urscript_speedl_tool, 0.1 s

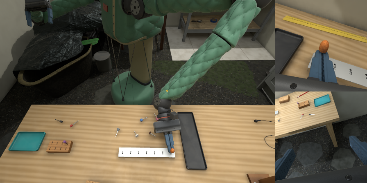R -529 345 775, 6 67 -74, -99 10 1, 110. L 126 634 203, 12 40 -91, -99 1 -13, 2. Camera 1473, -2 77 64, 100 2 0

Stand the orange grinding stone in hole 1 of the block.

speedl(in_tool([0.000, 0.000, 0.000, 0.00, 0.00, 0.00]), a=5) # right
rq_move(0) # right
speedl(in_tool([0.000, 0.000, 0.000, 0.00, 0.00, 0.00]), a=5) # left
rq_move(254) # left
